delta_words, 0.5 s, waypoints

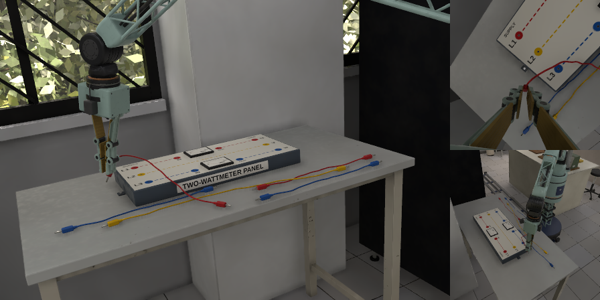R -380 399 1225, -14 99 8, 85 16 -51, 11. Camera 521, -3 30 95, 100 9 0

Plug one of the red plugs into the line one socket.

R right 19 up 7 away 88 tipaway 17 ccw 9 tipright 13 close 11
